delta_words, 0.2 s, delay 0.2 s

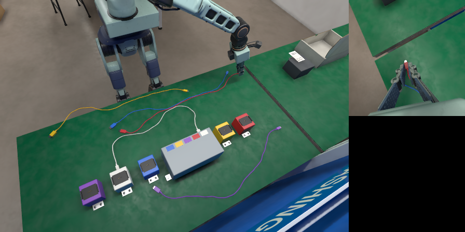R 389 700 704, 38 92 7, 21 -1 -98, 11. Base. Camera 764, 4 86 51, 100 -5 0

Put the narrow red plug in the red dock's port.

R left 22 up 15 near 42 cw 17 close 11 B500500500
